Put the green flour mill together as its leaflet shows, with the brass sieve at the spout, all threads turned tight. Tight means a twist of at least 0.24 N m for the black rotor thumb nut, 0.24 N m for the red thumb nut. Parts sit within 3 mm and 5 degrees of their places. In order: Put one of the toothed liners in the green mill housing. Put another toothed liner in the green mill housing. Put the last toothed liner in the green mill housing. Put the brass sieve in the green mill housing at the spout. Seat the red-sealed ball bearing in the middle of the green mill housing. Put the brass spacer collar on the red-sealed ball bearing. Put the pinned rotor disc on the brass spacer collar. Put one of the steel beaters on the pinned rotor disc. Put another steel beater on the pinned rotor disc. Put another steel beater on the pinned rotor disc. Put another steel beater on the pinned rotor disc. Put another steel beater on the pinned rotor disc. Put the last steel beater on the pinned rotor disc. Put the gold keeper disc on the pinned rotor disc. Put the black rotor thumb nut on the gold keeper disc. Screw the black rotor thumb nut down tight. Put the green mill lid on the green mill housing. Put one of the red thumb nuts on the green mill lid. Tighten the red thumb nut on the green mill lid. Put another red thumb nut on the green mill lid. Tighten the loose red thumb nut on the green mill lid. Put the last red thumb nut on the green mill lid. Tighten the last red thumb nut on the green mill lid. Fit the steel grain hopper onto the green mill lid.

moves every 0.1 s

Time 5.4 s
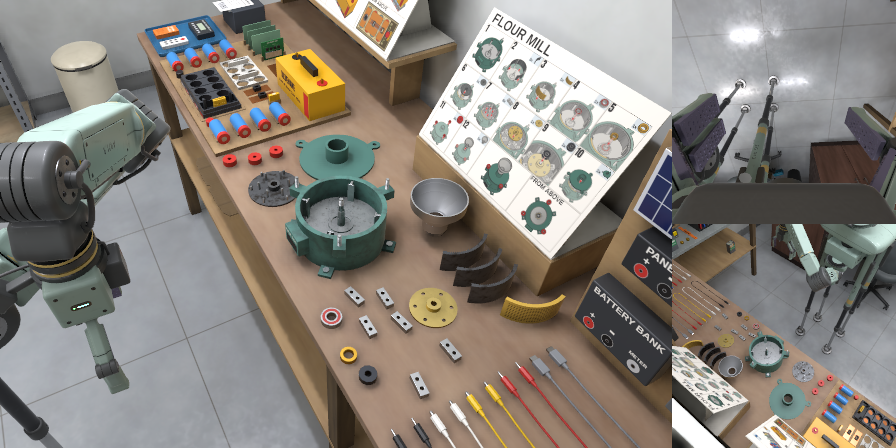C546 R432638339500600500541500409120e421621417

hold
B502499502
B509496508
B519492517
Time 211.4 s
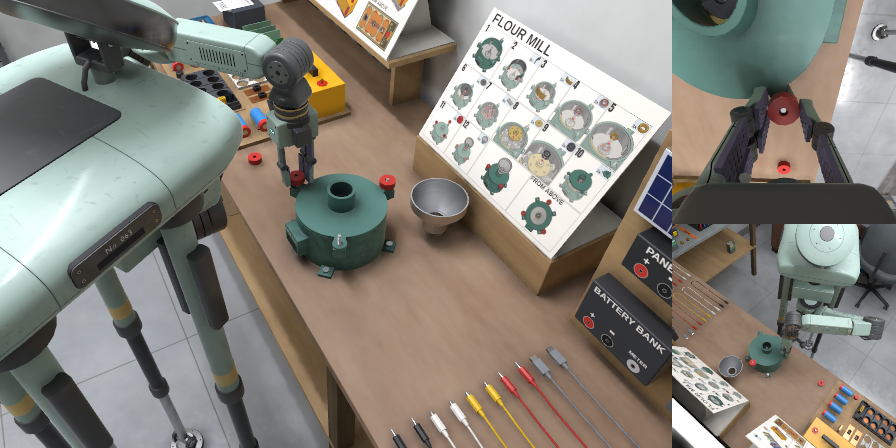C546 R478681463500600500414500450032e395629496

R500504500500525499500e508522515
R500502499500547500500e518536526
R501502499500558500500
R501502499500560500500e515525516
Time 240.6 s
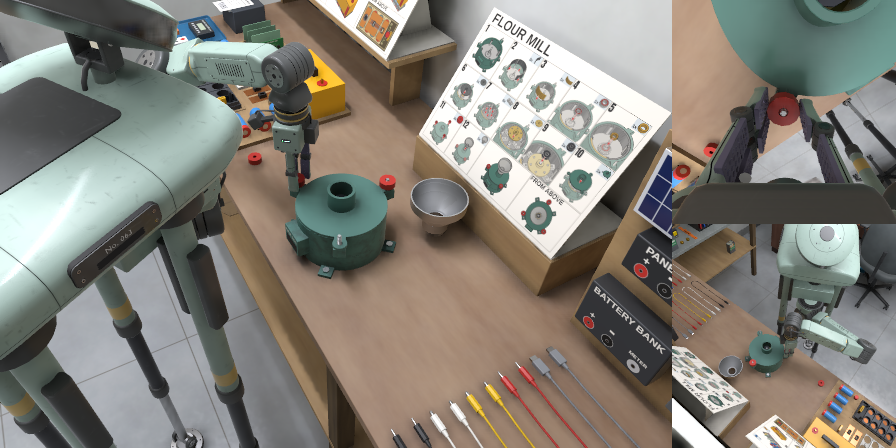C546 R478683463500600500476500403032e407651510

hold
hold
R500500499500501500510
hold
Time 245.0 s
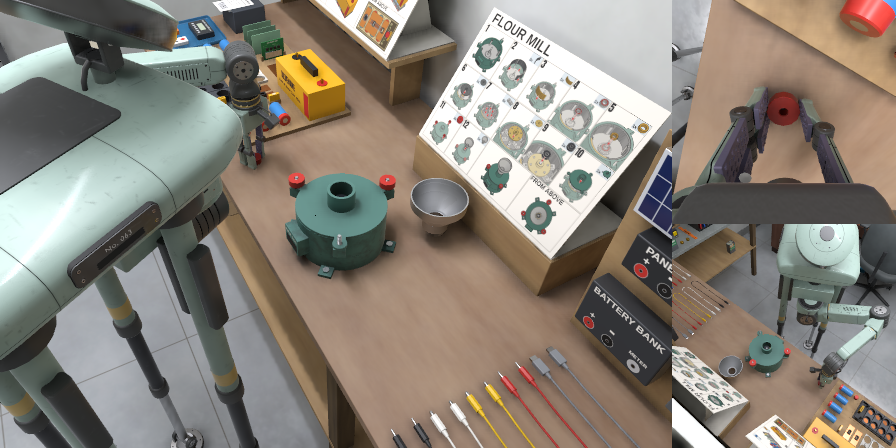C546 R449707511500600500558500582032e364645479

R500498500
R500491500
R501484499
R507480496500498500500
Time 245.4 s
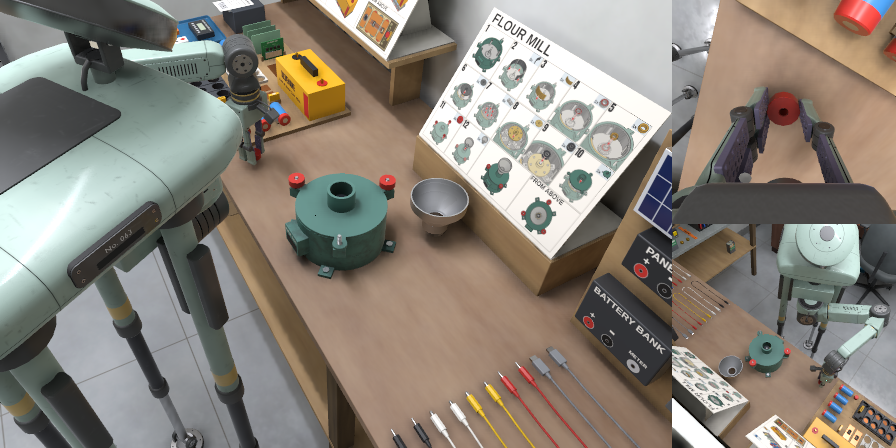C546 R449702511500600500558500582032e364643479

R514479492500495500500
R528479483500490500500e518487514
R540481476500485500500e527490524
R548482471500479500500e537492532
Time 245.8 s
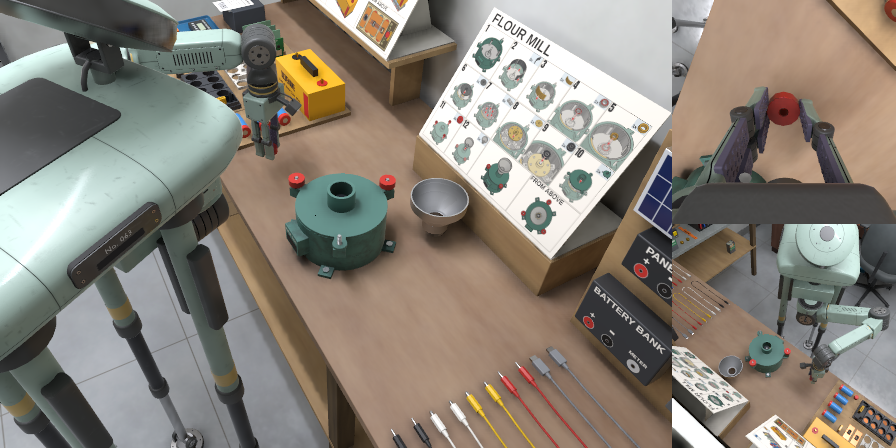C546 R462694503499600501542500591032e372638485

R551481469499476500500e542495535
R551481468499474499500e550498535
R552481468500474499500e553493530
R551481468500476499500e556491525
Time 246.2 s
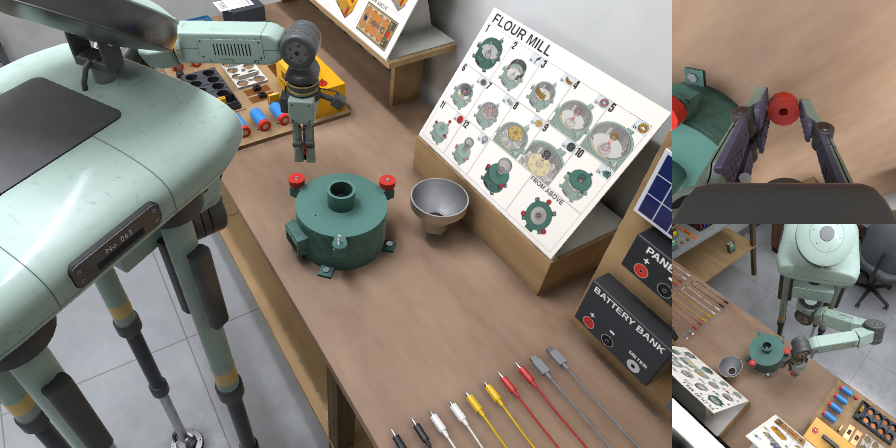C546 R485685489499600501505499600032e392635499

R551480466499477499500e561494523
R548481465499479499500e560492516
R546481462500480500500e562491510
R545480459500477500500e564493506
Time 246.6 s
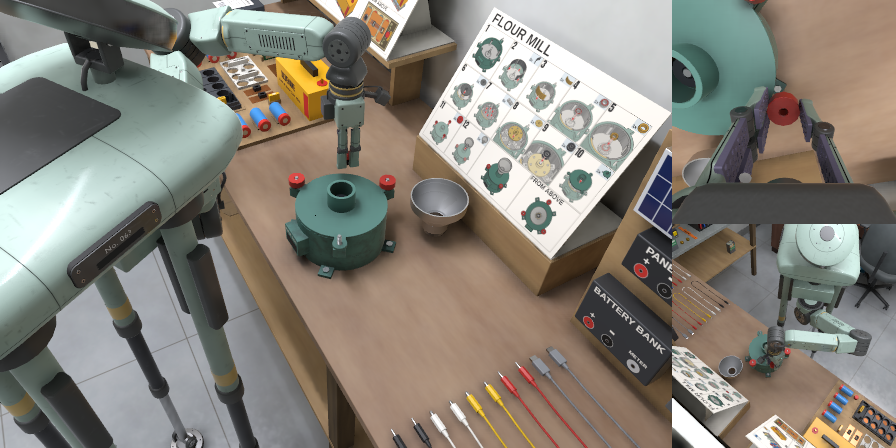C546 R505677473499600500474499597032e419631506

R542481457500475499500e563496502
R533483456500475499500e555494497
R523486455500476499500e545495494
R510490456499477499500e533495492
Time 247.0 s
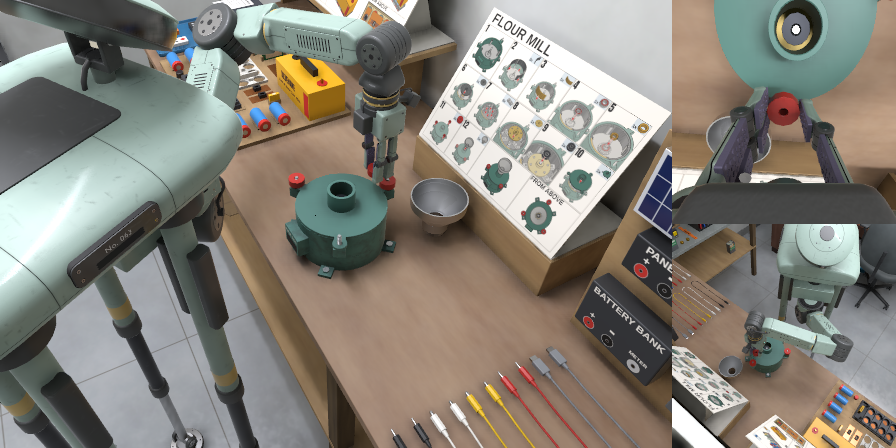C546 R518670454500600501441499581032e444628505

R498494457499477499500e525499494
R483497454499472500500e519501496
R472500449499466500500e520502496
R467502448500464500500e521501495
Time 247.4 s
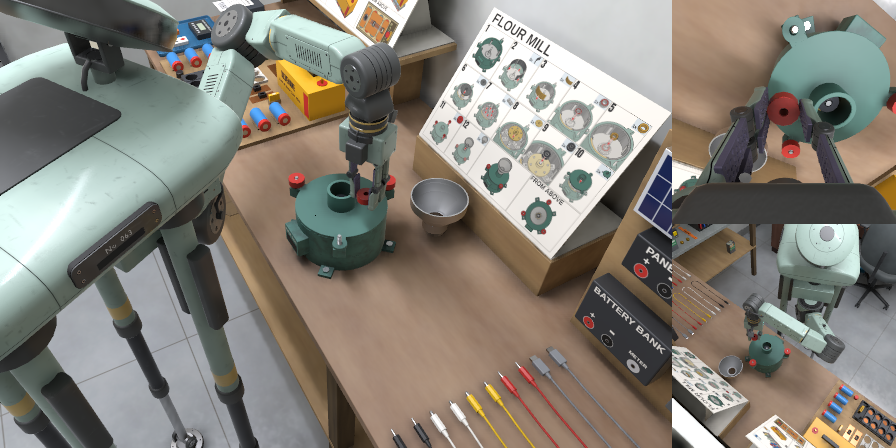C546 R510669433501600501413500548032e453627502

R468503452499467501500e522499493
R473505461499475501500e515493491
R480506472499483501500e507490492
R488510484499491501500e508501497
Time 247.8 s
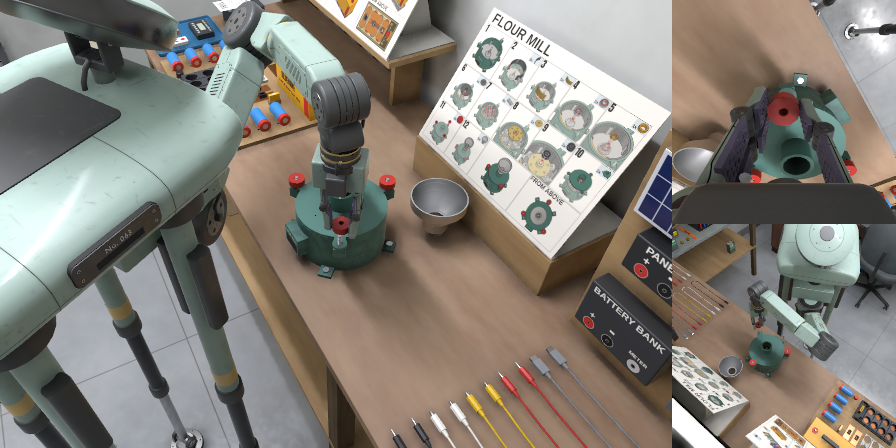C546 R499671418500600501402500517032e460624498

R495513494e513515503
R499510499e511514504
R500504500
hold
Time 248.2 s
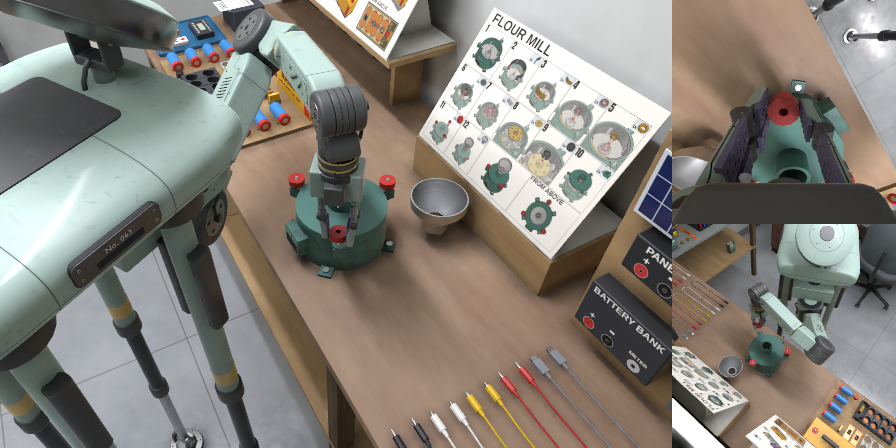C546 R499674417500600500401500517032e464628499

hold
R501502505
R501503509
R501504511
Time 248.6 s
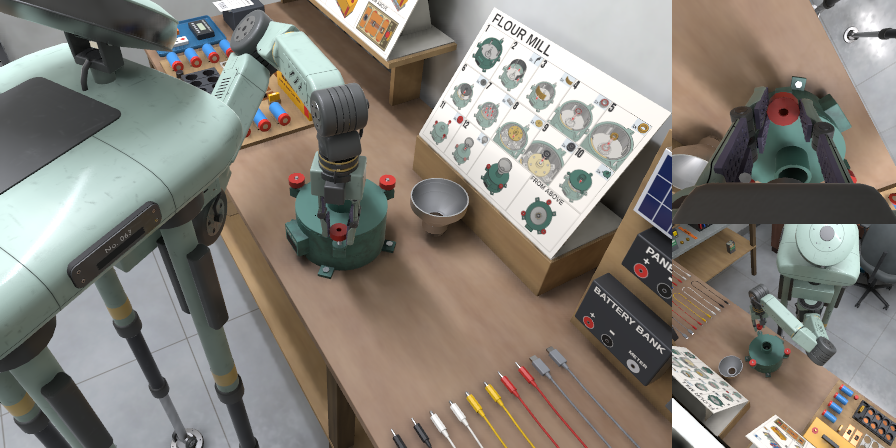C546 R499675419500600500401500517032e462629500

R501504510500500499500
R500504506
R500504502
R501505500
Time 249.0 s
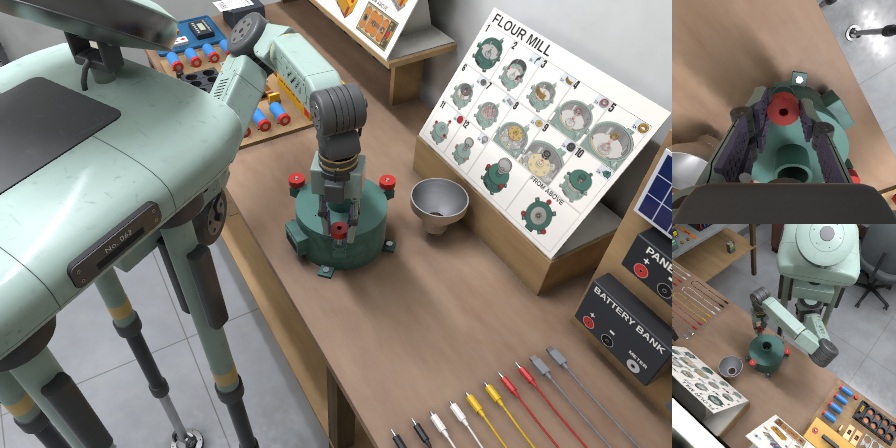C546 R499677422500600500401500517032e460631502

R500507500
R500507500
R500508500
R500508500
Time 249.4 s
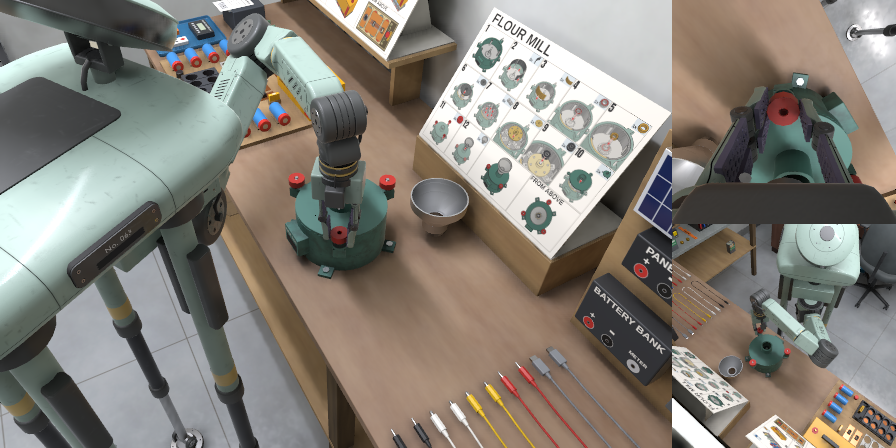C546 R499680422500600500401500517032e460632503

R500507500500504500500e505508502
R500504500500525500500e515521503
R501502500500547500500e523532504
R501502500500558500500e517524502
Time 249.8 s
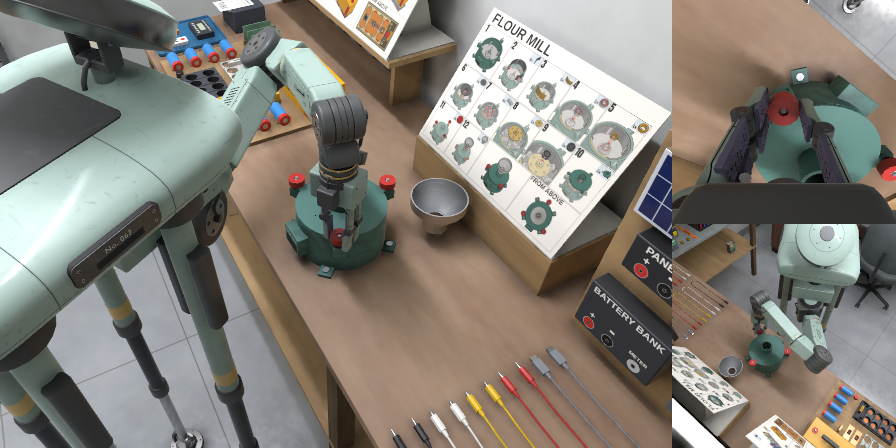C546 R499681422500600500419500558032e466640504

R501502499500561500500e507510501
R501502499500561500500e501501500
R501502499500562500500e500500500
R501502499500561500500e501501500
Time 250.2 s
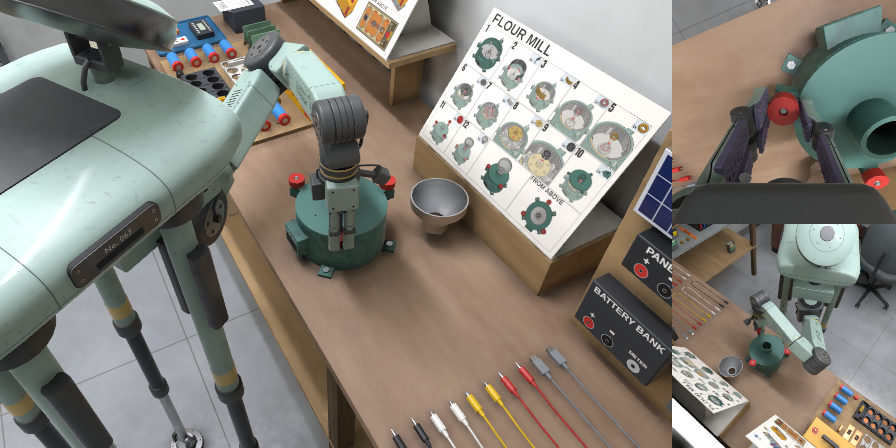C546 R499681422500600500495500600032e467642504

R501502499500561500500e502502500
R501502499500561500500e502502500
R501502499500561500500e502501499
R501502498500561500500e502500499
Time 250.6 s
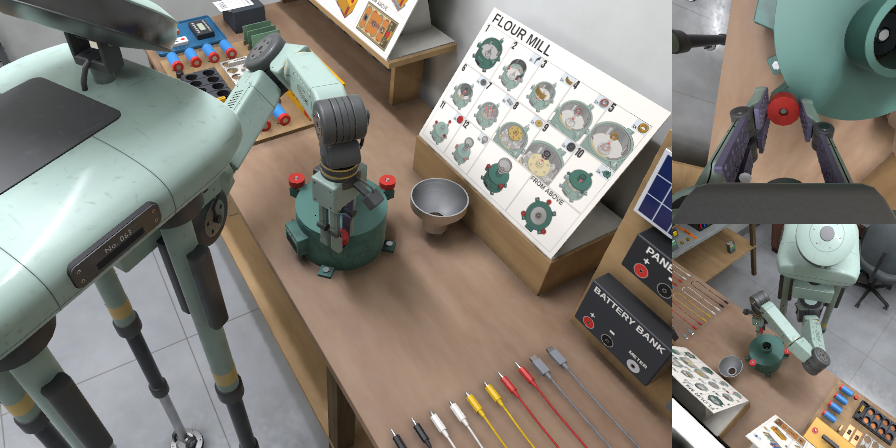C546 R500681422500600500575500566032e468643504

R500502498500562500500e501499499
R500502498500561500500e500499500
R500502498500562500500e500499500
R500502498500561500500e501500500
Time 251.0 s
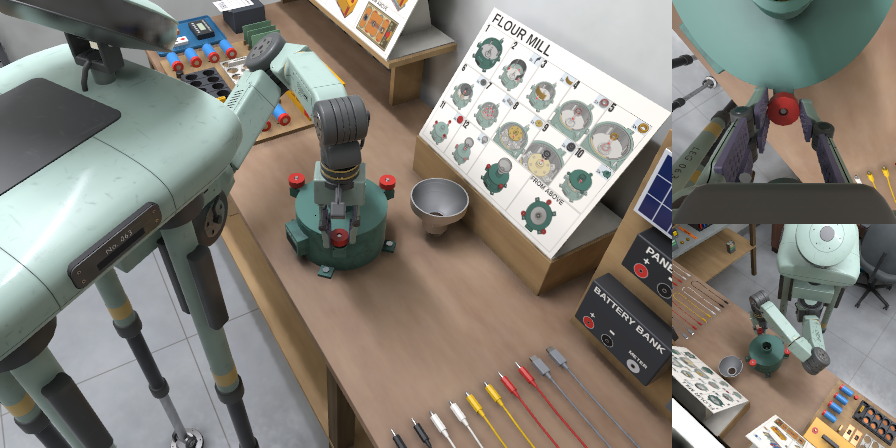C546 R500681422499600500598501482032e468642504

R500502499500562500500e502502500
R500502499500560500500e502502500
R499502499500560500500e501501500
R499502499500561500500e500500500
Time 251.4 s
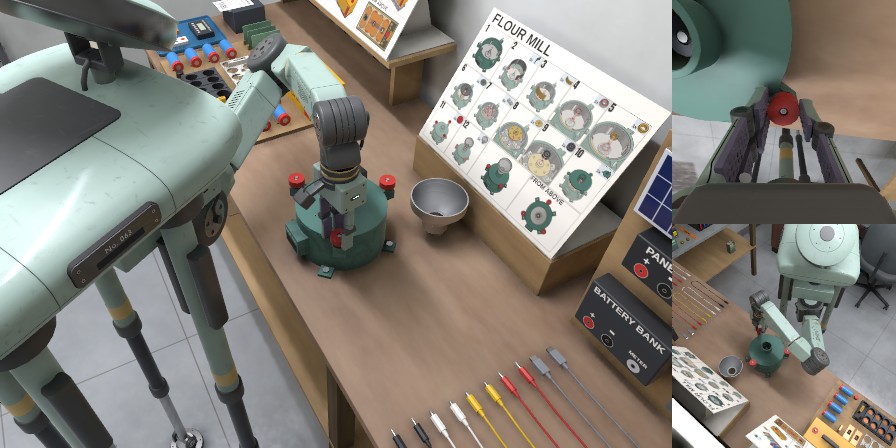C546 R500681422500600501549501413032e468643504

R499502499500562500500e499499500
R500502499500561500500e499499500
R500502499500562500500e499499500
R500502500500561500500e506510500
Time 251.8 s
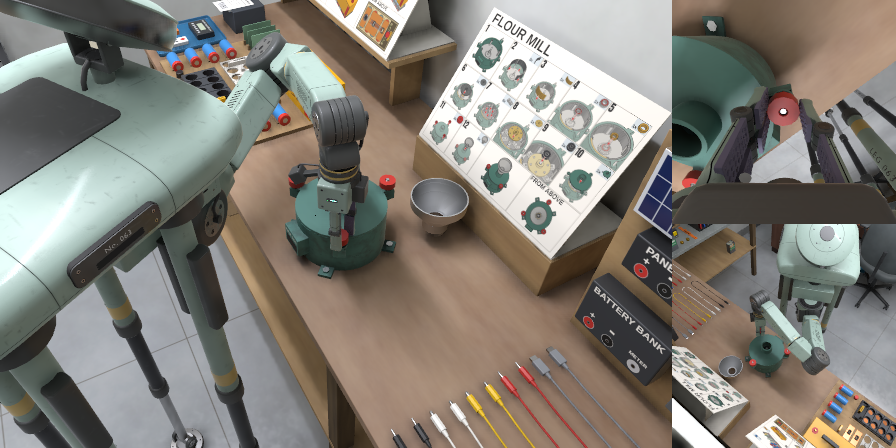C546 R499682422500600500461500408032e468642504

R500502500500557500500
R500502500500535500500
R500502500500515500500
hold
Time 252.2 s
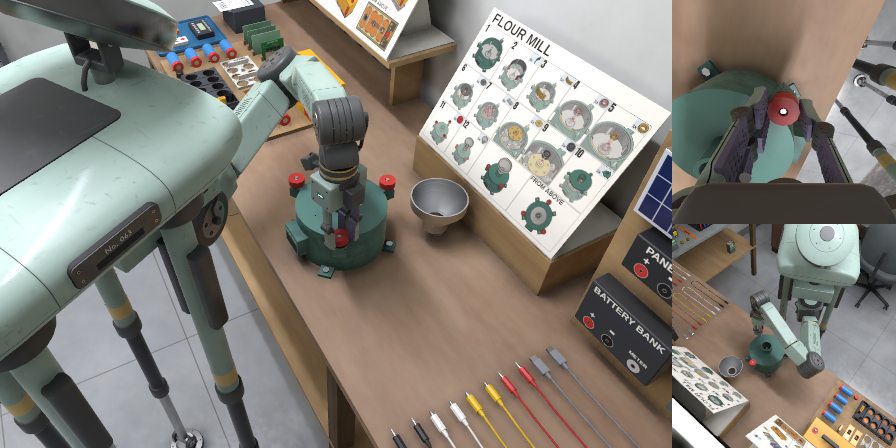C546 R499682422500600500426500432032e473650504

hold
R500502500500500500510
hold
hold
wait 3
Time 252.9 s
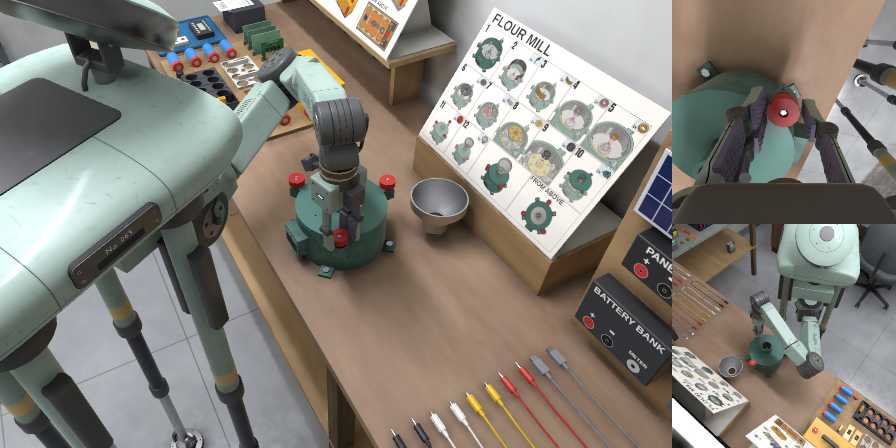C546 R499682422500600500426500432041e473650504

hold
hold
R500500500500496500500e493490501
R500500499500478500500e482473501
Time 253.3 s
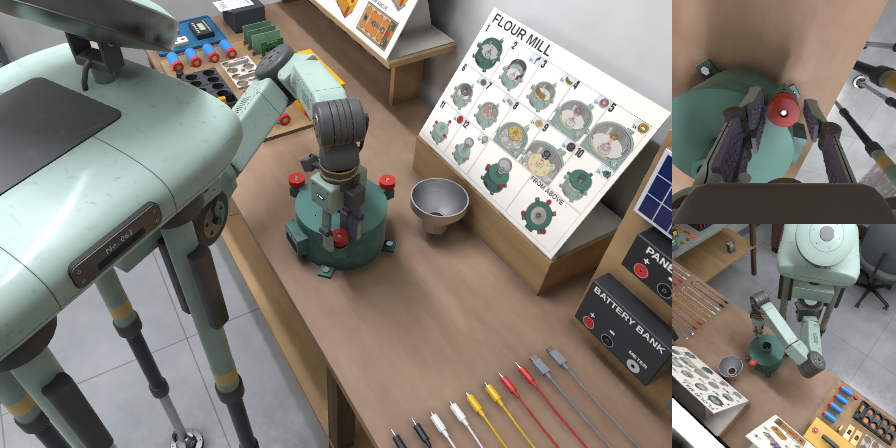C546 R499682422500600500431500428042e472648504

R500500499500457500500
R500499500500447500500
R500499500499445500500
R500499500499445500500e487485498
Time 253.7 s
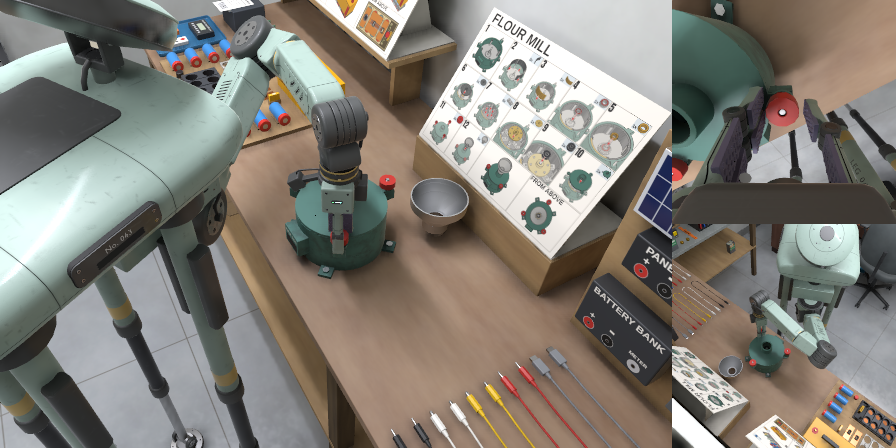C546 R499682422500600501501501400042e461633503

R500500500500447500500e498499500
R501501500500446500500e499499500
R501500500500446500500e500500500
R500499500500445500500e500501501
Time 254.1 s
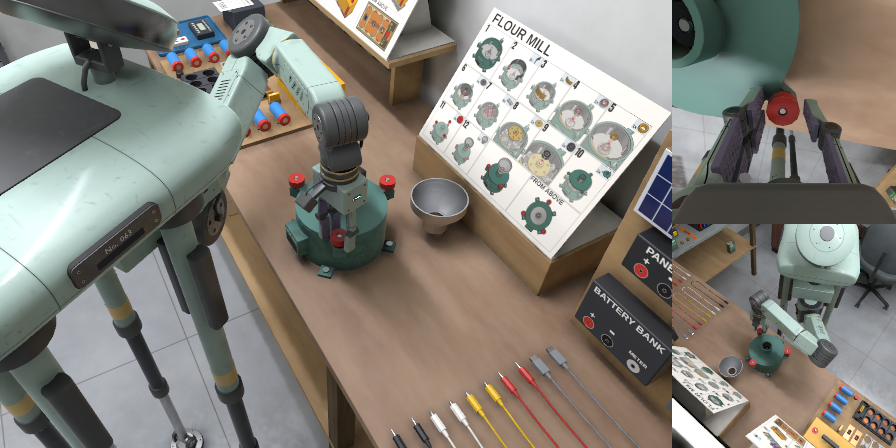C546 R499682422499600500572501431042e461632502

R500500500500444500500e501502501
R500500500500444499500e499500501
R500500500500446499500e500502501
R500500500500446500500e500500500
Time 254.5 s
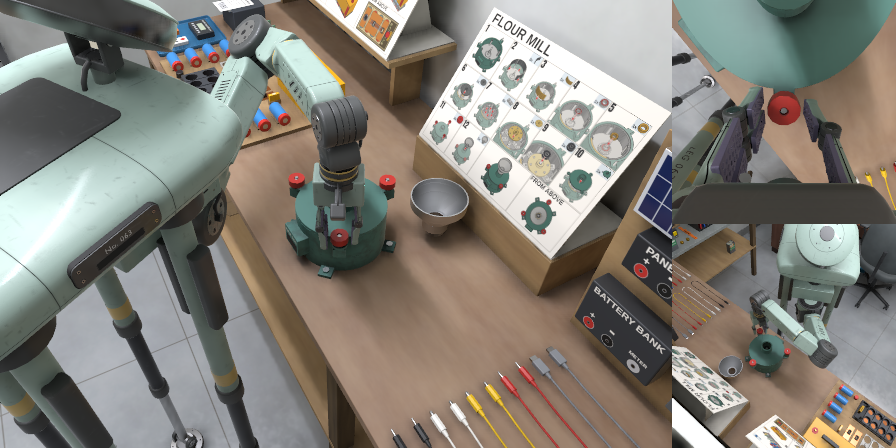C546 R499682422500600500600500506042e461633503

R500500500499445500500e500501500
R500500500500445500500e499500501
R500500501500445500500e500501500
R500500500500445500500e499499500
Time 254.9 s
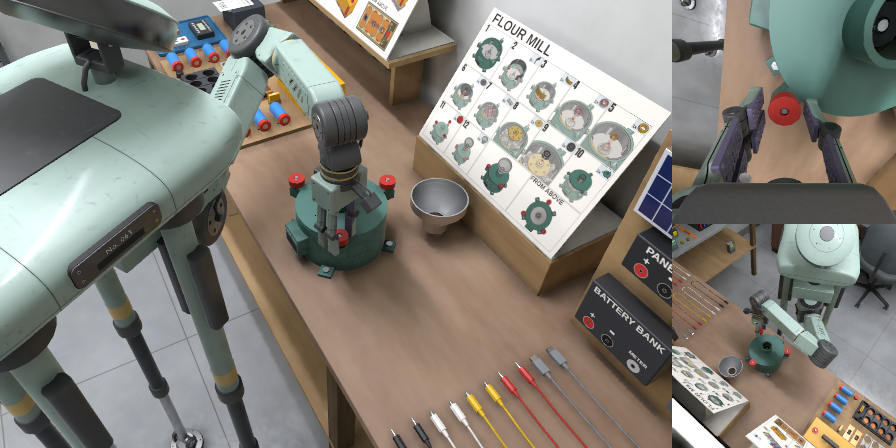C546 R499682422500600500564500577042e461633503

R500499500500445500500e501502501
R500500500500445500500e499499500
R500500500500445500500e497497500
R500500500500446500500e499498500
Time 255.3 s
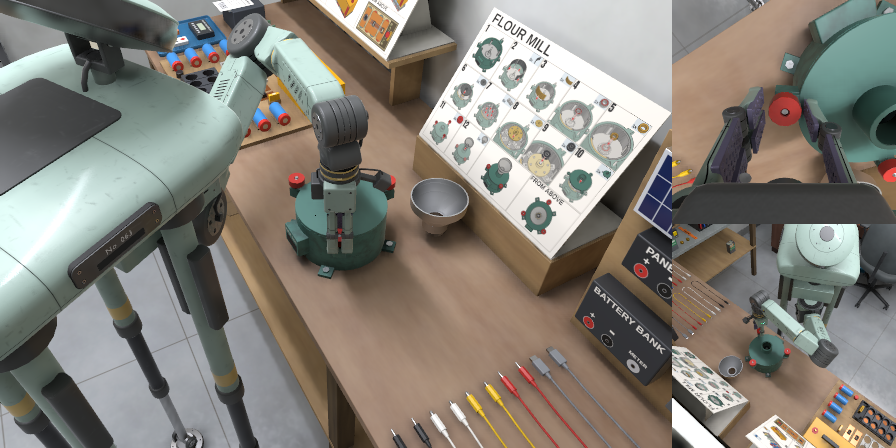C546 R499682422500600500488500599042e460632503

R500500500500445500500e502502501
R500500500500445500500e501502501
R500500500500445500500e502503501
R500499500500445500500e499499500
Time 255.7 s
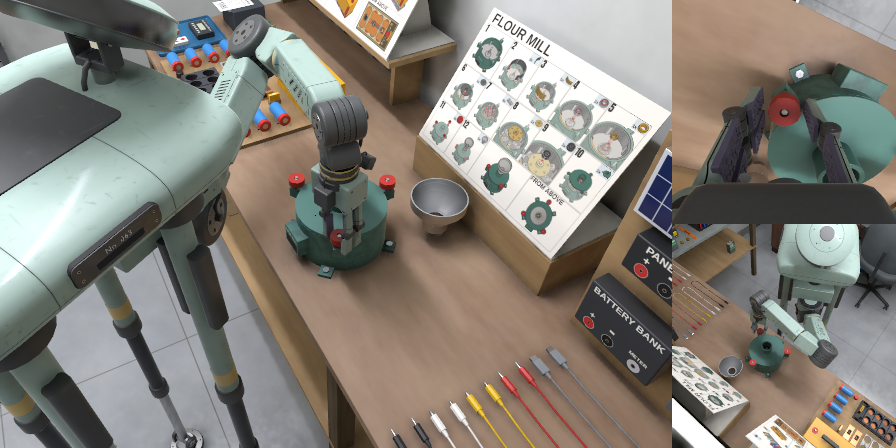C546 R499682422500600500420500559042e461633503

R500500500500450500460e499498500
R500500500500467500460
R500500500500488500460
R500500500500498500462
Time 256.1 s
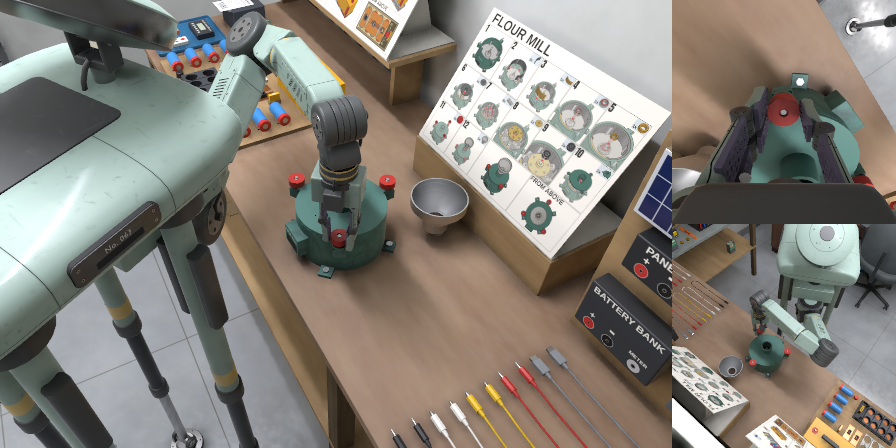C546 R499682422500600500403500524033e460631502

hold
hold
R501500500500505500500e504506501
R501500500500525500500e514520504
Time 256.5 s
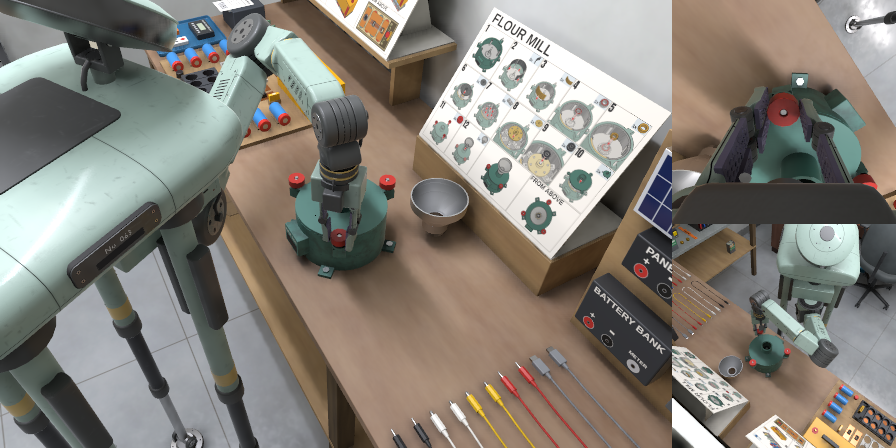C546 R499682422500600500405500530032e460632503

R501500500500547500500
R501500500500559500500e520526503
R501500500500562500500e510513501
R501500499500561500500e504504500
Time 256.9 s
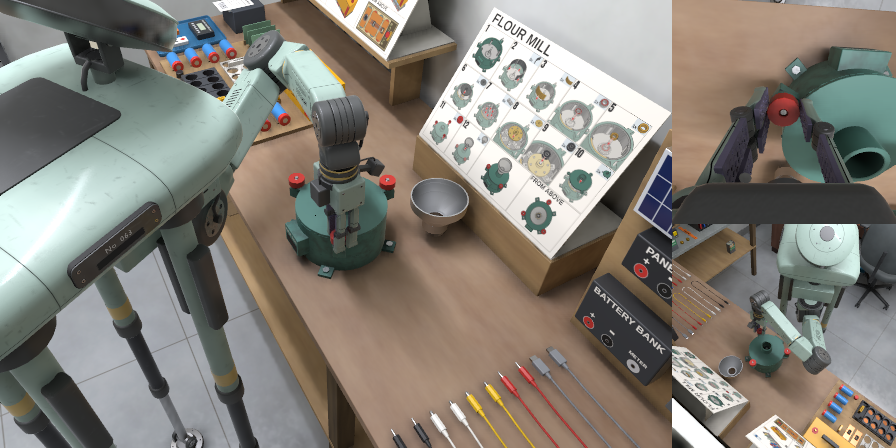C546 R499682422500600500459500591032e467641504

R501500499500562500500e503503500
R501500499500562500500e502502500
R501500499500562500500e501501500
R501500499500562500500e501500500
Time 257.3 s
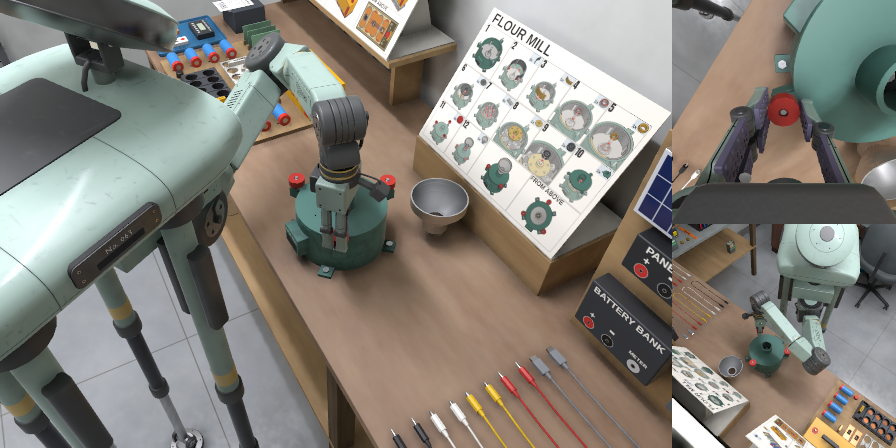C546 R499682422500600500546500589032e467642504

R501500498500562500500e501499500
R501500498500561500500e500499501
R500500498500561500500e500499500
R500500498500562500500e501500500
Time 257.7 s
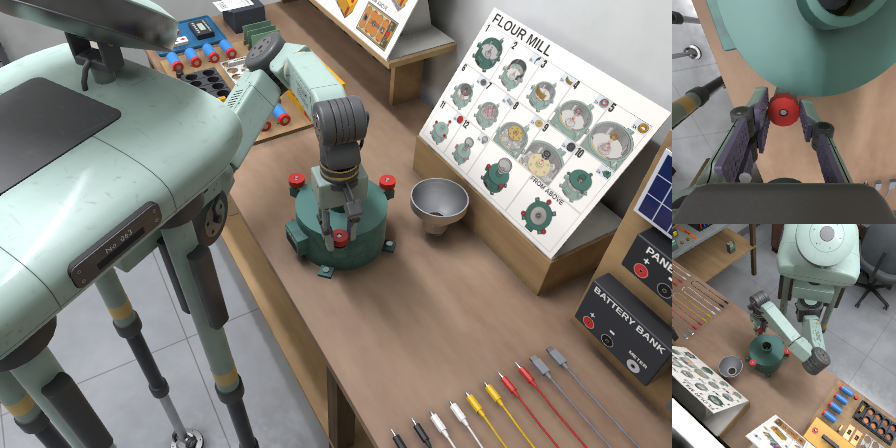C546 R499682423500600501598500520032e468642504

R500500498500561500500e501501501
R500500498499561500500e502502499
R500500498499562500500e501502500
R499500498500561500500e501501500
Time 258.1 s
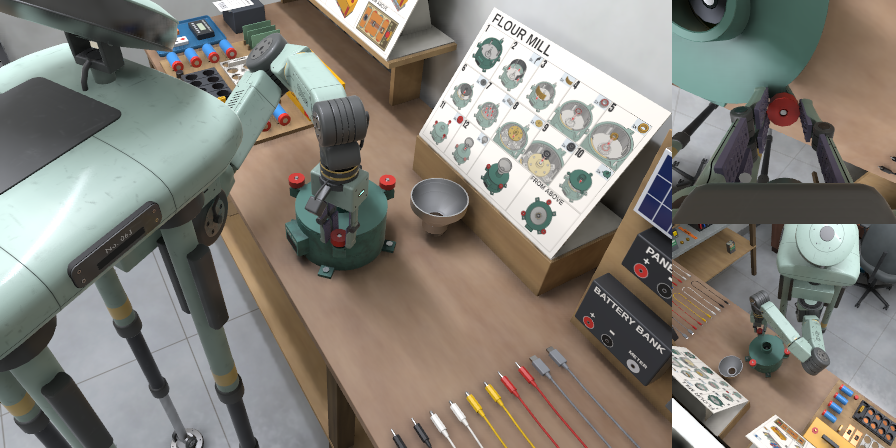C546 R500682422500600500576500435032e468643504

R499500499500561500500e500500500
R499500499500561501500e499499501
R499500499500561501500e500499500
R499500499500562500500e501502500
